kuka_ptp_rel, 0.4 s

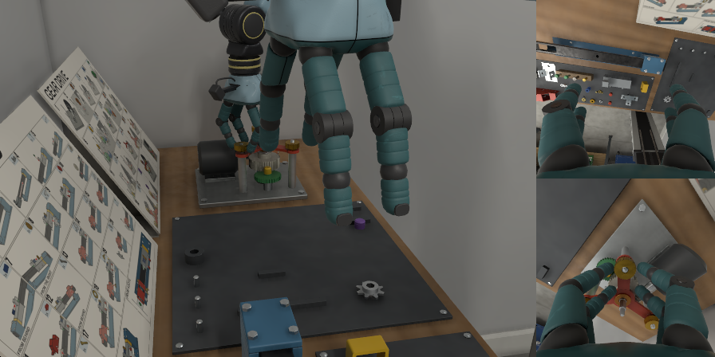R joints 23 80 -53 97 76 -62 72, 378 -450 959, 0 0 -100, 58 -81 0, 29, tips 18 -23 131, 19 23 131, -19 21 131, -19 -21 131. L joints 73 40 -70 98 -102 100 -35, 489 163 1156, 0 0 -100, 0 -100 0, 112, tips 19 66 131, 19 -66 131, -19 -66 131, -19 66 131. Torso joints 899. Base. Camera 627 473 1286, -28 -88 -39, -95 31 -2

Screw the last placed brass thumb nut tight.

R: PTP_REL {A1 2.46, A2 -2.89, A3 0.12, A4 -4.06, A5 0.13, A6 -2.24, A7 -51.59}
R: GRIP(29.0)
R: SET_middle({middle_x 0.0, middle_y 1.3, middle_z -0.3})
R: SET_ring({ring_x 0.0, ring_y -1.0, ring_z -0.3})
